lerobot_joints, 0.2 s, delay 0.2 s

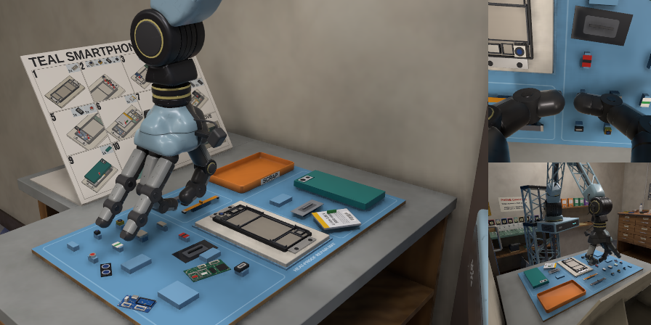R joints 39 36 15 111 -16 35 -82, 607 -284 916, -1 -1 -100, 36 93 -1, 8, tips 0 -17 158, 30 124 158, 0 14 160, -30 124 158. Torso joints 527. Camera 226 430 1308, 32 -87 -37, -94 -35 0
{"j1.pos": 38.9, "j2.pos": 36.0, "j3.pos": 14.9, "j4.pos": 110.8, "j5.pos": -16.3, "j6.pos": 35.3, "j7.pos": -82.1, "grip.pos": 6, "thumb_x.pos": 0.0, "thumb_y.pos": -17.3, "thumb_z.pos": 158.2, "index_x.pos": 30.3, "index_y.pos": 124.0, "index_z.pos": 157.7, "middle_x.pos": 0.0, "middle_y.pos": 14.4, "middle_z.pos": 159.9, "ring_x.pos": -30.3, "ring_y.pos": 124.0, "ring_z.pos": 157.7, "t1.pos": 526.8}

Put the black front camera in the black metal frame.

{"j1.pos": 31.7, "j2.pos": 40.6, "j3.pos": 15.3, "j4.pos": 102.1, "j5.pos": -15.6, "j6.pos": 39.2, "j7.pos": -76.6, "grip.pos": 6, "thumb_x.pos": 0.0, "thumb_y.pos": -18.1, "thumb_z.pos": 158.4, "index_x.pos": 30.3, "index_y.pos": 125.9, "index_z.pos": 155.5, "middle_x.pos": 0.0, "middle_y.pos": 14.6, "middle_z.pos": 159.8, "ring_x.pos": -30.3, "ring_y.pos": 125.9, "ring_z.pos": 155.5, "t1.pos": 526.8}
